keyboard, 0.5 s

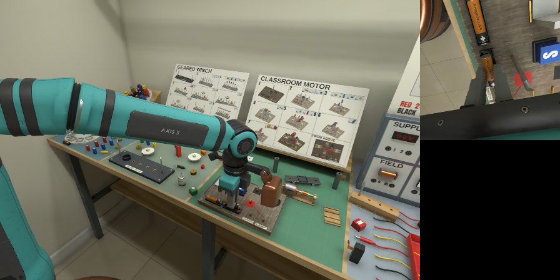R 73 508 520, 0 100 0, 51 0 86, 13. Camera 558, 0 49 87, 100 -1 0

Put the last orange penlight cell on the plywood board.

> f11 x13
